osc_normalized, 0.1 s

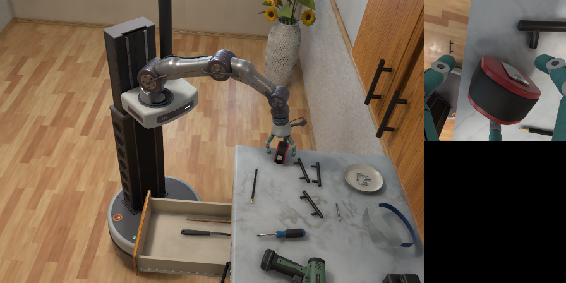R 541 245 396, 19 10 -98, 48 -88 1, 90, tips 0 -52 123, 45 26 123, -45 26 123. Camera 1175 -745 1461, -53 51 -68, 66 75 5

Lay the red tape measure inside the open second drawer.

[0.000, 0.000, 0.000, 0.000, 0.000, 0.000, -0.52, 0.000, 0.000, 0.000, 0.000, 0.000, 0.000, 0.000, 0.000, 0.000]
